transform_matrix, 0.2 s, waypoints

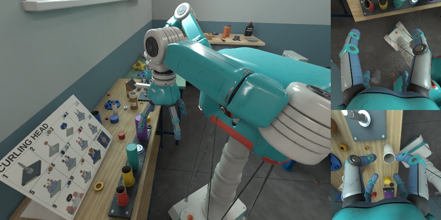R 159 -606 137, 0 1 -100, -8 100 1, 58, tips 0 -36 123, 36 0 123, 0 36 123, -36 0 123. L 417 -24 356, 0 0 -100, -1 -100 0, 126, tips 0 73 123, 73 0 123, 0 -73 123, -73 0 123. Base. Camera 619 308 663, -44 -70 -57, -85 52 2
right matrix: -0.997 -0.075 0.005 0.159 -0.075 0.997 0.011 -0.606 -0.006 0.010 -1.000 0.137; gripper: 0.058; thumb: 0.000 -0.036 0.123; index: 0.036 0.000 0.123; middle: 0.000 0.036 0.123; ring: -0.036 0.000 0.123
left matrix: 1.000 -0.005 -0.001 0.417 -0.005 -1.000 0.001 -0.024 -0.001 -0.001 -1.000 0.356; gripper: 0.126; thumb: 0.000 0.073 0.123; index: 0.073 0.000 0.123; middle: 0.000 -0.073 0.123; ring: -0.073 0.000 0.123
base: 0.000 0.000 0.000

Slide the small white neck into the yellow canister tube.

right matrix: -0.997 -0.075 0.003 0.159 -0.075 0.997 0.007 -0.606 -0.003 0.007 -1.000 0.132; index: 0.035 0.000 0.123
